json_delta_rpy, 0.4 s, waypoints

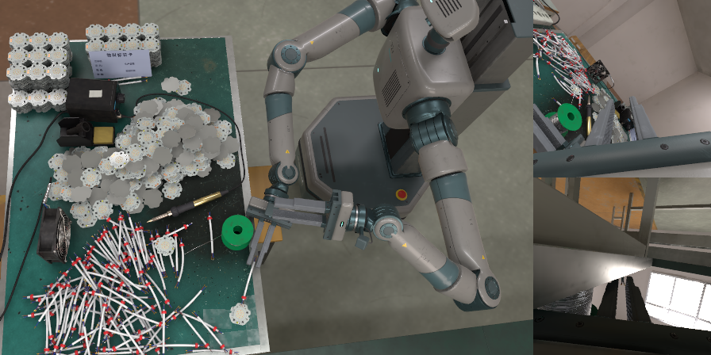R 605 521 23, 42 90 -11, -91 42 0, 14. L 557 442 224, 97 -24 -6, -4 -41 91, 30. Camera 763 798 1350, -15 -36 -92, -99 12 12

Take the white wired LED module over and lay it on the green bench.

{"right": {"position": {"x": -29.2, "y": -48.2, "z": 33.3}, "rotation": {"roll": 0.1, "pitch": 0.0, "yaw": 0.0}}, "left": {"position": {"x": -0.1, "y": -0.1, "z": 0.1}, "rotation": {"roll": 0.1, "pitch": 0.0, "yaw": 0.1}}}
